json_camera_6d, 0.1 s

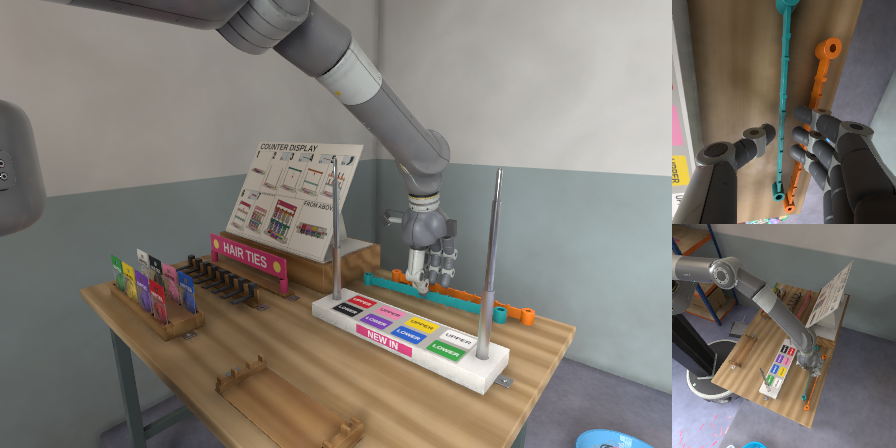R 202 124 828, 14 91 39, 60 -39 70, 21, tips 0 -24 176, 30 21 178, 0 21 178, -30 21 178. Base. Camera 375, -1 -97 -25
{"arm": {"position": [0.202, 0.124, 0.828], "rotation": [-0.790, -0.139, 0.597, 0.598, -0.393, 0.699], "gripper": 0.021, "thumb": [0.000, -0.024, 0.176], "index": [0.030, 0.021, 0.178], "middle": [0.000, 0.021, 0.178], "ring": [-0.030, 0.021, 0.178]}, "base": [0.000, 0.000, 0.000]}

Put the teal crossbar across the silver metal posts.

{"arm": {"position": [0.203, 0.140, 0.835], "rotation": [-0.791, -0.143, 0.594, 0.595, -0.406, 0.694], "gripper": 0.021, "thumb": [0.000, -0.023, 0.176], "index": [0.030, 0.021, 0.178], "middle": [0.000, 0.021, 0.178], "ring": [-0.030, 0.021, 0.178]}, "base": [0.000, 0.000, 0.000]}
